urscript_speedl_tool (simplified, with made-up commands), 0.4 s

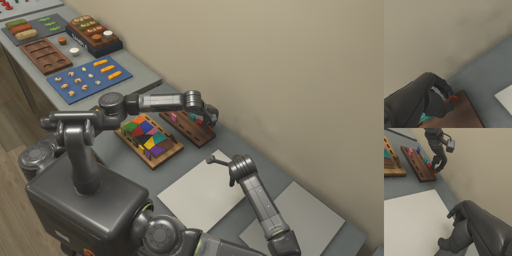R 205 874 590, -1 100 0, 30 0 95, 34, tips 15 13 124, 15 81 126, 6 43 74, -10 40 66, -22 39 60. L 131 924 891, 0 100 0, -72 0 -69, 11, tips 15 -34 124, 24 -58 126, 6 -60 125, -10 -40 66, -22 -40 59. Base. Camera 986, 4 73 69, 100 -6 0

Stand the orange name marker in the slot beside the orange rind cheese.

right: speedl(in_tool([0.000, 0.000, 0.000, 0.00, 0.00, 0.00]), a=5)
right: rq_move(164)
right: set_thumb([0.000, 0.000, 0.000])
right: set_index([0.000, 0.000, 0.000])
right: set_middle([0.000, 0.000, 0.000])
right: set_ring([0.000, 0.000, 0.000])
right: set_little([0.000, 0.000, 0.000])
left: speedl(in_tool([0.001, -0.001, 0.001, 0.00, 0.00, 0.00]), a=5)
left: rq_move(255)
left: set_thumb([0.000, -0.012, 0.000])
left: set_index([0.000, 0.014, 0.000])
left: set_middle([0.000, 0.017, 0.000])
left: set_ring([0.000, 0.000, 0.000])
left: set_little([0.000, 0.000, 0.000])
set_base([0.000, 0.000, 0.000])
